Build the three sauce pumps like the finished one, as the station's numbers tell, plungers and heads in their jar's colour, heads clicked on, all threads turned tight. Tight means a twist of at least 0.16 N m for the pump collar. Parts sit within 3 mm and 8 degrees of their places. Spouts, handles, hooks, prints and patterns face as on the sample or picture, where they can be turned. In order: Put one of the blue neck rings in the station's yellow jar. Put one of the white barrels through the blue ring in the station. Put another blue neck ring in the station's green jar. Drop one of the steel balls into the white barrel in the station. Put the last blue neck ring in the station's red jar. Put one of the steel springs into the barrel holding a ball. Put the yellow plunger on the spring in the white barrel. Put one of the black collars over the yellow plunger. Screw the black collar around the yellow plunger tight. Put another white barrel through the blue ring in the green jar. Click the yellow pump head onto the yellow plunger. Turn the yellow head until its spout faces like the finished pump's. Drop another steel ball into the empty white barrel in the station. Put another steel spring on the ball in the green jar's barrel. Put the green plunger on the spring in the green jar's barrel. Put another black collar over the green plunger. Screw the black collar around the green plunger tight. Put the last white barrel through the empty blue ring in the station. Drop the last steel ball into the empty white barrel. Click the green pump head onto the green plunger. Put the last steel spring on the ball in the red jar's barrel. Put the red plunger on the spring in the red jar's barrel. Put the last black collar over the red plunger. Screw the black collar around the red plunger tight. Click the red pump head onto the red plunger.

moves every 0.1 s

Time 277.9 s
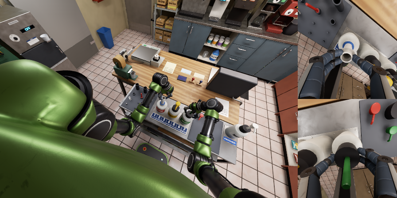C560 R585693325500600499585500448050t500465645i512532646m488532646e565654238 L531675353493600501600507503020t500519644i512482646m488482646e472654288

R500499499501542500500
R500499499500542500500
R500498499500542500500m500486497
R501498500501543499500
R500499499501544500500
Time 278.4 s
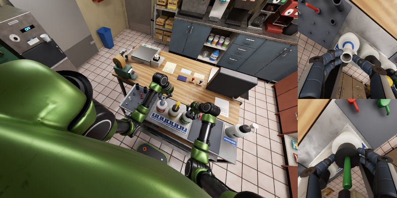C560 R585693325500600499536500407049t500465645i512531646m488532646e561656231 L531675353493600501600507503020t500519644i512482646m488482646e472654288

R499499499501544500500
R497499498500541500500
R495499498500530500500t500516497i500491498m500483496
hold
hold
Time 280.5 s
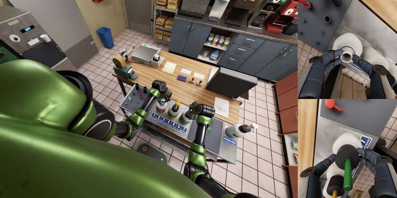C560 R585693325501600500493500400048t500465645i512529646m488533646e557656227 L531692353493600501600507503020t500519644i512482646m488482646e468655284

hold
Rt500512498i500493499m500487498 Lt500485494i500515494m500512496
R495498499t500504500i500498500m500496500 L498500499t500495498i500505498m500504499
Rt500499500i500501500m500501500 Lt500501500i500499500m500499500
Rt500498500i500502500m500502500 L498499499t500502500i500498500m500498500
Rt500497500i500503500m500503500 L498494499t500503500i500497500m500497500
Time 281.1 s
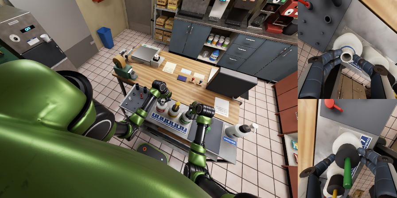C560 R585693325500600500492500400053t500463645i512532646m488535647e558656227 L531692353493600501600507503024t500521645i512479646m488480646e468655284

R497498499t500496500i500503500m500504500 L497487500t500504500i500496500m500496500
R498493499t500494500i500509500m500506500 L492479501t500507500i500493500m500493500
R499484499t500496500i500510500 L483477502
R500468499t500498500i500507500 L468485505t500504501
R500454499i500502500 L452496508500501499500
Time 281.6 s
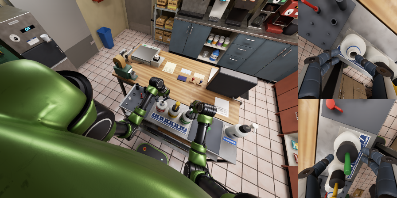C560 R585688325500600500492500400066t500458645i512542646m488540647e558656228 L526685354493600501600507503038t500528645i512473646m488473646e468655284

R500449499500498500500 L441507509
R501454498499496500500 L435515510
R510475494499495500500 L434519510
R522498490499495500500 L435522510500500499500
R535520484499492500500 L436524510
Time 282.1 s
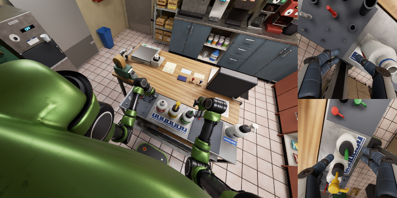C560 R590675323500600500497500400066t500458645i512541646m488541647e561655233 L498692359496600501600504502039t500528646i512472646m488472646e461657278

R545534480499489500500 L436524510
R550542478499486500500 L436525510500501500500
R552545477499485500500 L436526510
R552546478499484499500 L437527510500501500500
R553546478499484499500 L437527510500500500500
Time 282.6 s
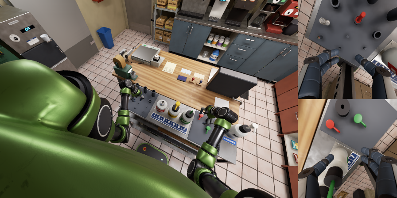C560 R610692315500600498518498402066t500458645i512541646m488541647e564656230 L471703364497600500600503501039t500528646i512472646m488472646e457657278

R552546478498484499500 L437528510500500499500
R551547478498484499500 L438528510
R548545479499485499500 L442527509
R543543481499486499500 L448526508
R532534486499490499500 L461522505
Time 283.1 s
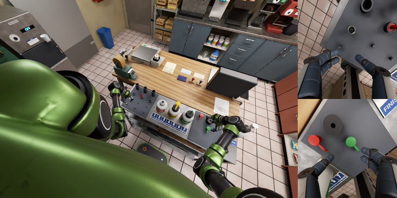C560 R629710307501600496537496407066t500458645i512541646m488541647e573654233 L449714368498600500600502501039t500528646i512472646m488472646e453656284

R520525490499493499500 L475517503500500500500
R510514495 L488510501
R504506497
hold
hold
hold
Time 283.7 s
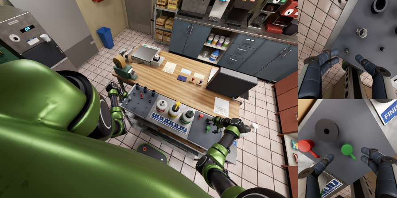C560 R634717305502600495543494410066t500458645i512541646m488541647e576653234 L442718369498600500600502501039t500528646i512472646m488472646e452655287

hold
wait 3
R500505499t500509500i500492500m500492500 L500504498t500495500i500504500m500504500
R500511499t500503500i500498500m500498500 L500510497
R500518499t500508499i500494499m500494499 L500518497t500495500i500504500m500504500
R500523499t500505500i500495500m500495500 L500522498t500495500i500504500m500504500
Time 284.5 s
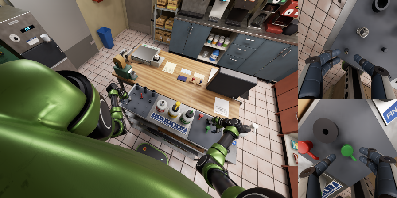C560 R634719305502600495543494410058t500462645i512538646m488537647e577653235 L442720369498600500600502501032t500524646i512475646m488475646e452655287

R500522500501500500500 L500521499t500496500i500504500m500504500
R500518500t500503501i500495501m500495501 L500517499i500504500m500504500
R500510499t500503500i500498500m500497500 L500510499t500498499i500501500m500501500
Rt500510498i500493499m500492498 Lt500491497i500506499m500506499
Rt500501500i500499500m500499500 Lt500497499i500501500m500501500
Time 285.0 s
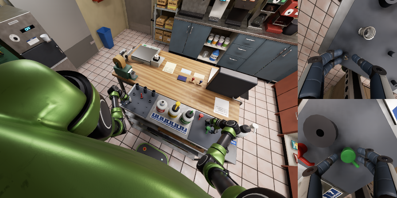C560 R634727305502600496543495410043t500470645i512531646m488530646e577652235 L443728369498600500600502501021t500518645i512480646m488480646e451655287

Lt500493498i500506499m500506499
Lt500505502i500500501m500499501
Lm500499501
Rt500499500m500501500 Lt500499502i500503501m500503501
Rt500499500 L499500499i500505500
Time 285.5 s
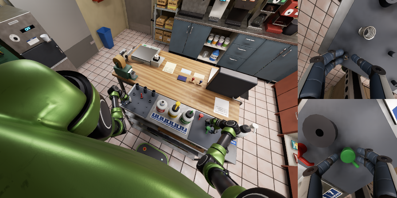C560 R634727305502600496543495410044t500469645i512530647m488530647e577652235 L443728369498600500600502501019t500518646i512483647m488482647e451655287

Lm500505500
Lt500494500i500506500m500506500
Lt500494500i500505500m500506500
Lt500494500i500505500m500506500
Lt500500499i500506500m500501500
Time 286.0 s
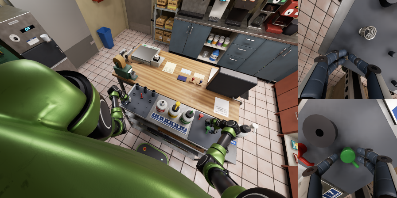C560 R634727305502600496543495410044t500469645i512530647m488530647e577652235 L442728369498600500600502501005t500511647i512490647m488489648e451655287

L500500499t500496498i500502499m500503498
L500497499t500493496i500504498m500506497
L500490499t500490496i500504497m500508497
L506479498t500492497i500503498m500506498
L518467496t500494498
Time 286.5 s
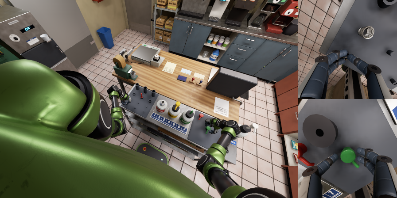C560 R634727305502600496543495410044t500469645i512530647m488530647e577652235 L443726368498600500600502501002t500509645i512491646m488489647e452655287

L533460493m500507497
R500500499 L548458491i500504498
L557461489t500493497i500505498m500508497
L562464488t500492497
L564467487i500505498m500508497
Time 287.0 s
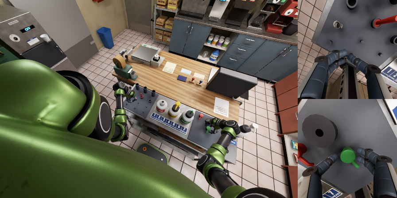C560 R634727305502600496543495410044t500469645i512530647m488530647e577652236 L459711366498600500600502501002t500509645i512491646m488489647e456657279

L565470487t500491496
L566471487
L566472487
L567473488
L567474487
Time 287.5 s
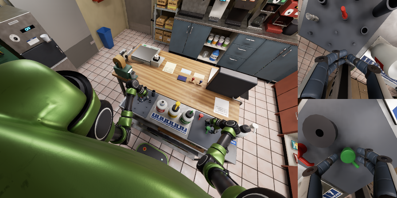C560 R634727305502600496543495410044t500469645i512530647m488530647e577652236 L489697361497600500600503501001t500509645i512491646m488489647e459657276

L567474487
L567475487
L567476487
L567477488
L559483489
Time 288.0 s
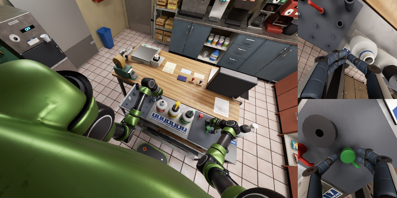C560 R634727305502600496543495410044t500469645i512530647m488530647e577652235 L518687356497600500600503501001t500509645i512491646m488489647e464656281

L547492491
L530502493
L515509495
L505511498
hold
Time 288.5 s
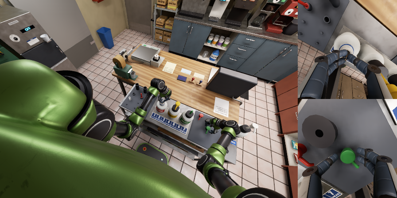C560 R634727305502600496543495410044t500469645i512530647m488530647e577652235 L531688353498600500600502501001t500509645i512491646m488489647e468655284

hold
hold
hold
Rt500505500i500495500m500494500 Lt500494497i500504498m500506497
R499500500 L499499499t500502500i500498500m500500499
Ri500495500 Lt500510501i500491501m500493500
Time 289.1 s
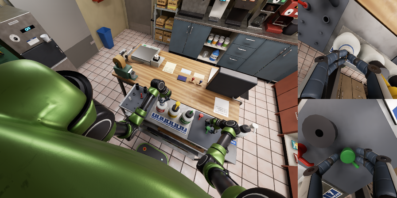C560 R634727305502600496543495410040t500471645i512529647m488528647e577652235 L531688353498600500600502501002t500509645i512491646m488489647e468655284

Rt500505500i500495500m500494500 Lt500512501i500488501m500491500
R499499499t500504500i500495500m500494500 Lt500511501i500488501m500490500
Rt500504500i500495500m500494500 L498498499t500506500i500494500m500494500
Rt500499500i500495500m500500499 L496494500t500502500m500498500
R499498499t500508498i500495499m500493498 L492491502
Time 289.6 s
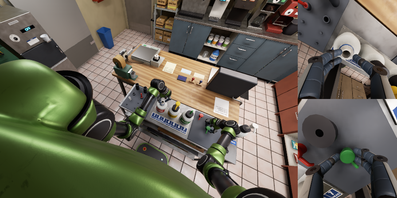C560 R634727305502600496543495410031t500474646i512523647m488523648e577652235 L531688353498600500600502501025t500522646i512479647m488479647e468655284

R499493499t500522491i500485494m500482493 L480492507
R498485500t500534484i500477490m500474490 L465497513500501501500
R493472501500499500500t500527488i500481492m500479492 L450503518
R485459502500498500500i500480493m500478492 L441508521
R475449504t500525490 L437512522500500501500
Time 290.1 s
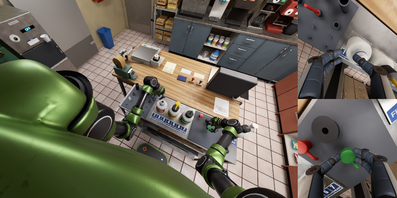C560 R632720306502600496543495410027t500477644i512522646m488522647e575653234 L516687359498600500600502500025t500522646i512479647m488479647e464656284

R467444506500498500500t500526489i500478492m500476491 L436515522
R461444507500497500500t500530486i500476490m500474489 L436516522
R458445508t500533483i500473488m500471487 L436517522
R456446508499497501500t500534482i500472487m500470487 L437518523500500502500
R455447508500497501500 L437519523
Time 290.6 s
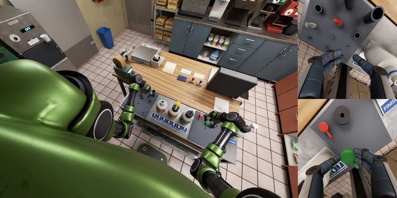C560 R617696309503600496547495412027t500478644i512522646m488522646e568655231 L490694369497600500600503500025t500522646i512479647m488479647e460656285

R454448508500497501500t500533483 L438520522
R453449508 L438521522
R452449509500498500500 L438522521501500502500
R453451509500497500500 L439523521
R456456508 L444524519
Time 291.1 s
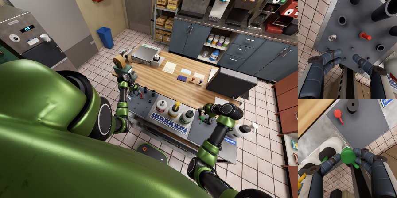C560 R600677312503600496549495413027t500478644i512522646m488522647e565655232 L467702377496600500600504500025t500522646i512479647m488479647e456654292

R462464507500498501500 L451524517
R473478504 L466522512
R483490502t500529487i500475490m500474489 L480518506
Rt500524491i500480492m500478492 L492511502
R497499499 L497505499
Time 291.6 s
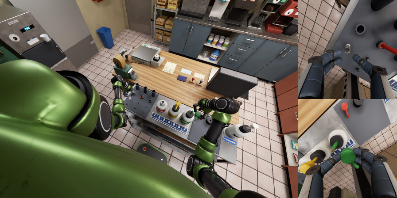C560 R587666315503600496551495414027t500477644i512522646m488522647e564655235 L451712383495600500600505500025t500522646i512479647m488479647e452652298

L500501499500500501500
hold
hold
L500499499
hold
hold
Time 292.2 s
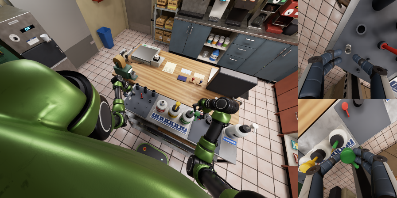C560 R586666315503600496551495414027t500477644i512521646m488522647e564655235 L450713383494600500600506500025t500522646i512479647m488479647e452652298

R501500498 L501498498
hold
L501498498
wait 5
R499500505500499500500 L500505499
R498502512 L500513500500501500500
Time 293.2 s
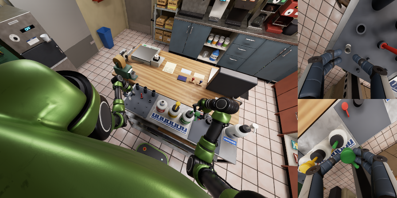C560 R587666315503600496552495414027t500477644i512521646m488522647e564655235 L450713383494600500600506500025t500522646i512479647m488479647e452652298

R496503517499499500500 L500522500
R496504519 L500528501
R495504519499499500500 L500527500
R496504518500499499500 L500521499
R497506512 L500512498
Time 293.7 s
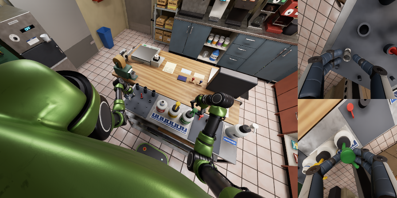C560 R585668323503600495553494415027t500477644i512521646m488522647e565653241 L450723384494600499600506499025t500522646i512479647m488479647e452651300

R499508506
R500510501
R500511499
R500508498
hold
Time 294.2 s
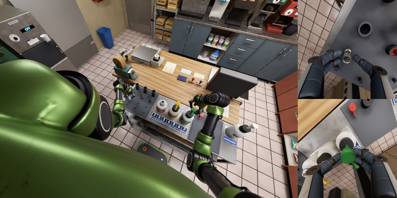C560 R584671326504600495553494415027t500477644i512521646m488522647e565653241 L450725384494600500600506499025t500522646i512479647m488479647e452651300

Rt500527488i500477490m500475490
Rt500531486i500474489m500472489
Rt500534483i500471487m500470487
hold
R501504498
R501508498
R501511498
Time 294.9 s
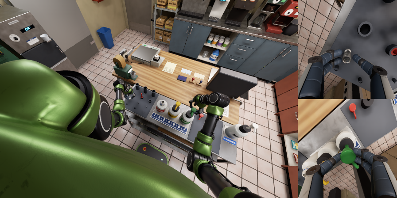C560 R585672326504600495553494415027t500478644i512521646m488522646e565653241 L450725384494600500600506499025t500522646i512479647m488479647e452651301

R501514498
R501515498
R501518498t500534482i500472488
R501518498
R501515498
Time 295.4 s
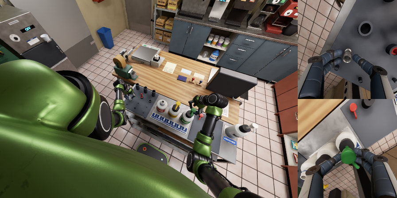C560 R585674327504600496553494415027t500478643i512522646m488523646e565653241 L451725384494600500600506499025t500522646i512479647m488479647e452651301

R501512498
R501508497
R501504497
R501500498
R500499498
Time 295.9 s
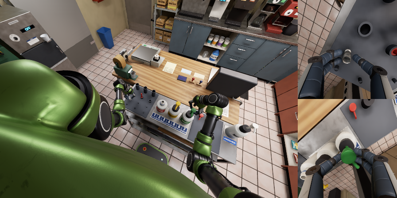C560 R585674326504600495553493415027t500479643i512522646m488523646e565653241 L450725384494600500600506499025t500522646i512479647m488479647e452651301

R500499497
hold
R500499497
Rt500528488i500475491m500473490
Rt500523491i500479493m500477492
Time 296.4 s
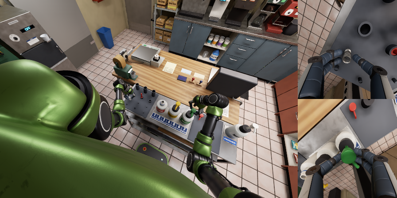C560 R585674325504600495553494415027t500479643i512523646m488523647e564653240 L450725384494600500600506499025t500522646i512479647m488479647e452651300

Rt500518494i500484495m500482495 Lt500495500i500504500m500504500
Rt500507498i500494499m500494499 L500500499i500505500m500505500
R500499498t500500499i500501500m500501500 Lt500495500i500505500m500505500
R500499498t500499500i500502500m500502500 L500500499t500495500i500505500m500505500
Rt500498499i500503499m500503499 Lt500495500i500505500m500505500
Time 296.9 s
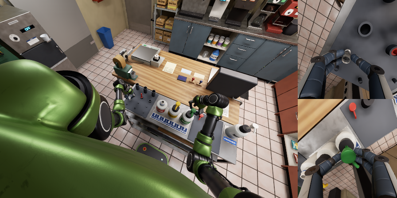C560 R585674325504600495553494415032t500476644i512525647m488525647e564653240 L450725384494600500600506499014t500516646i512485647m488485647e451651300

Rt500497500i500504500m500504500 Lt500499500i500505500m500505500
R500498499t500486501i500513500m500514500 Lt500496498i500502499m500502499
R500492499t500484501i500514500 Lt500491496i500506497m500506497
R501487499t500488501i500511500 L500499499t500485494i500509496m500509496
R506485501t500494501i500505500 L500493499t500484493i500511495m500511495
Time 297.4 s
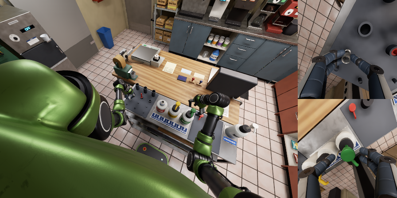C560 R585671325504600495553494415060t500461645i512538646m488538647e565653241 L450725384494600500600506499011t500514645i512486646m488487646e451651300

R513490503 L501486498
R526504505 L507473496t500486494i500512496
R539519507501499501500 L515464493i500512495
R550532507 L529458488
R556539505 L541458483
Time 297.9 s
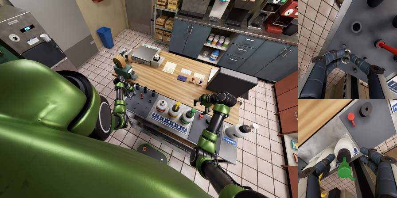C560 R596675328503600495554495416062t500459646i512539647m488539647e569651244 L454714382494600500600506499010t500513645i512486646m488487646e454653297

R558543502502500501500 L551461479
R559545499 L555464477
R558545495502499500500 L557467476
R557545492502499500500 L557469476
R556545489 L557471476
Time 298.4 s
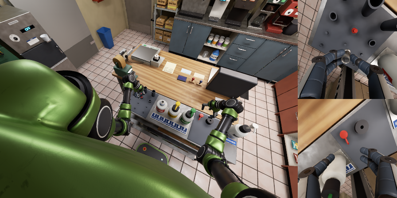C560 R620694328501600497554497416062t500459646i512539647m488539647e578649246 L476699374493600500600507499010t500513645i512486646m488487646e458655288

R555545487 L558472476
R551544484501499500500 L558473476
R546540483 L559473476
R533533486 L559474476
R520524490501500500500 L559474475
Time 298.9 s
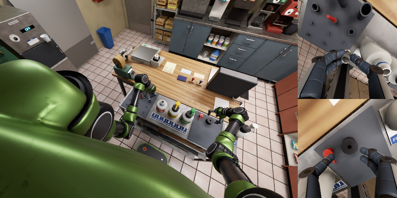C560 R641712323500600498555498417062t500460646i512539647m488539647e589644249 L501688364493600500600507499010t500513645i512486646m488487646e462656285

R509513494 L559475475
R503505497 L558476476
L553480478
L547484480
L534491485
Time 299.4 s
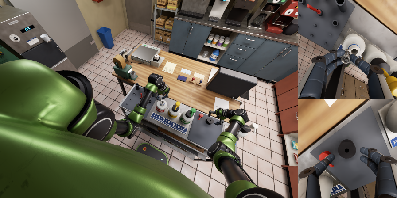C560 R643715322500600499555499417062t500460646i512539647m488539647e591643249 L527679354494600500600506499010t500513645i512486646m488487646e469655286

L522498490
R498499499 L510501495
hold
hold
hold
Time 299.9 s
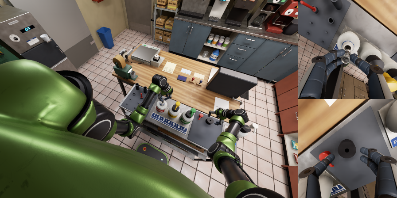C560 R643715322500600499555499417062t500460646i512539647m488539647e590643249 L531679352494600500600506499010t500513645i512486646m488487646e470654287

hold
hold
hold
R499499500
R498498500 L498500500
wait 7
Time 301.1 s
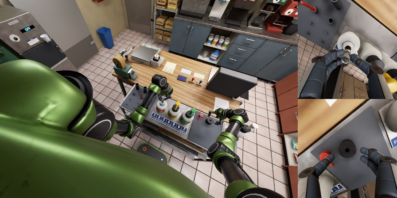C560 R643715322500600499555499417062t500460646i512539647m488539647e590643249 L530679353494600500600506499010t500513645i512486646m488487646e470654287

R499505500 L500503501500501501500
R498512500 L500507502
R498521500 L500510502500500502500
R498527499 L500511501
R499526499 L500511500
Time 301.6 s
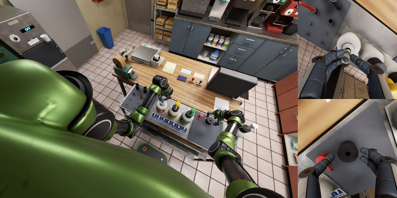C560 R643723322500600499555499417062t500460646i512539647m488539647e592642251 L531682353492600500600508499010t500513645i512486646m488487646e471654287

R499520499 L499510499
R499511499501500499500 Lt500487495i500513495
L499503499
hold
hold
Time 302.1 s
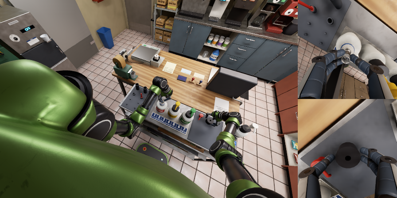C560 R643727322501600499555499417062t500460646i512539647m488539647e593641252 L531685353492600500600508499010t500514645i512486646m488487646e470654286

hold
L499503500
L499507500
L499510499
L499510499
hold
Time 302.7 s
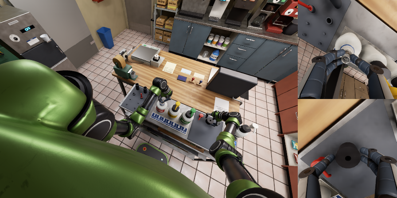C560 R643727322501600499555499417062t500460646i512539647m488539647e593641251 L531687353492600500600508499010t500514645i512486646m488487646e470655286

L498503499
hold
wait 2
Lt500490496i500510496m500508497
L499498499t500497499i500503499m500503499
Lt500501500i500499500m500499500
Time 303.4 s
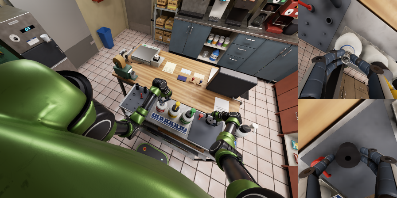C560 R643727322501600499555499417062t500460646i512539647m488539647e593641251 L531688353492600500600508499011t500514645i512486646m488487646e469655285

Lt500502500i500498500m500498500
L498496501t500503500i500497500m500497500
L495494505t500504500i500496500m500496500
L488495516t500507500i500493500m500492500
L479500527500501499500i500495500m500494500
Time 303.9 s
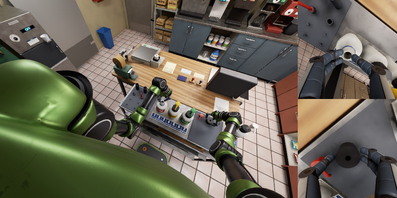C560 R643727322501600499555499417062t500460646i512539647m488539647e593641252 L529687355492600500600508499021t500520645i512481647m488482646e470654287

L468505537
L460509542
L454512543
L450514542501500499500
L447515538
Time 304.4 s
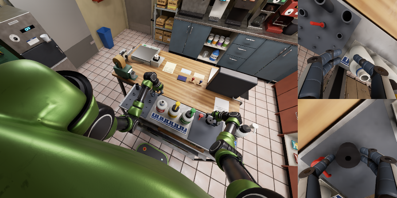C560 R643727322501600499555499417062t500460646i512539647m488539647e593641251 L516690370493600500600507498028t500523645i512478647m488478646e468653294

L445515535
L444515531501501500500
L443516528500501500500
L446516523
L451516518
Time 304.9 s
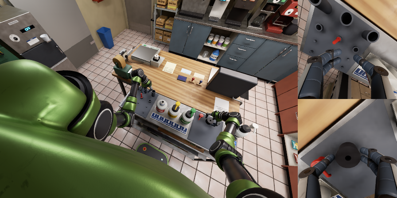C560 R643727322501600499555499417062t500460646i512539647m488539647e593641251 L493697385494600500600506498028t500523645i512478647m488478646e462651301

L464515511
L477513506501500500500
L489508502
hold
hold
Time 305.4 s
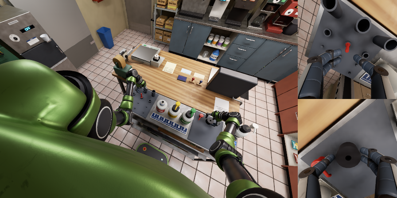C560 R643727322501600499555499417062t500460646i512539647m488539647e593641251 L481703389495600500600505497028t500523645i512478647m488478646e460651303

hold
hold
hold
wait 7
L500506499t500495500i500505500m500504500
L500514499
